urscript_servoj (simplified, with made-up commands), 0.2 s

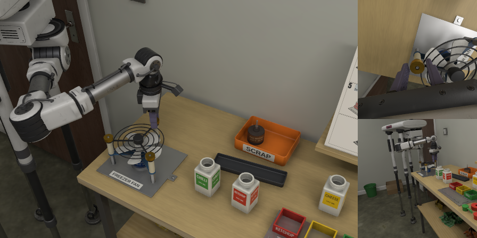R joints 81 92 -79 127 98 -98 -139, 601 -115 121, 0 0 -100, 10 -99 0, 37. Torso joints 642. Base. Camera 883 -1124 998, -15 75 -64, 99 16 -5
servoj([1.4111, 1.6054, -1.3772, 2.2123, 1.7152, -1.7053, -2.4302])
rq_move(170)
set_torso([0.642])
set_base([0.000, 0.000, 0.0000])

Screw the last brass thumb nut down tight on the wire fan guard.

servoj([1.4094, 1.5954, -1.3714, 2.2131, 1.7106, -1.7157, -2.5329])
rq_move(255)
set_base([0.000, 0.000, -0.0001])
